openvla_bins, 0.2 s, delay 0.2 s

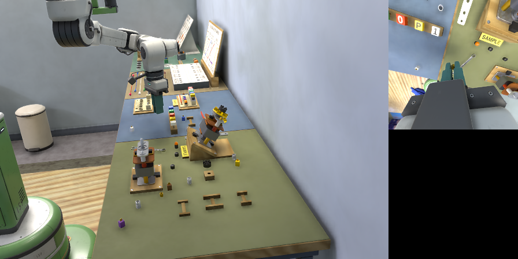R -137 -76 1372, 6 91 40, 57 30 -77, 9. Base. Camera 608, -6 -91 -40

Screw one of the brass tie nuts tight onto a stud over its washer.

127 134 92 129 141 134 0 128 128 128
